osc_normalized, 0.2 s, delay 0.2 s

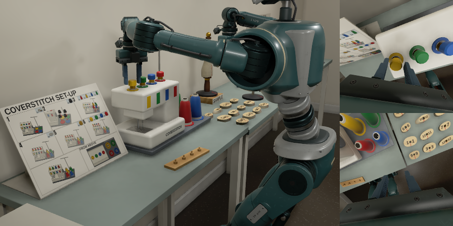R 361 -323 299, 1 0 -100, -18 -98 0, 46. L 558 125 276, 0 0 -100, -53 -85 0, 41. Base. Camera -335 1295 599, 50 -81 -30, -85 -53 0

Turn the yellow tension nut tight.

[0.000, 0.000, 0.000, 0.000, 0.000, 0.000, 0.17, 0.001, 0.000, 0.062, 0.000, 0.000, 0.000, 0.17, 0.000, 0.000, 0.000]
